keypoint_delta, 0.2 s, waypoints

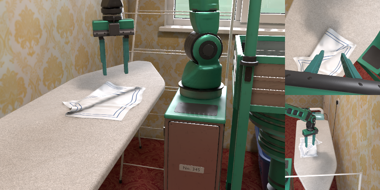R -90 250 994, 3 100 2, 98 -3 19, 60. Camera 1171, 0 32 95, 100 0 0

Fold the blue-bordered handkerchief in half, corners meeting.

R457500473495499510498501485
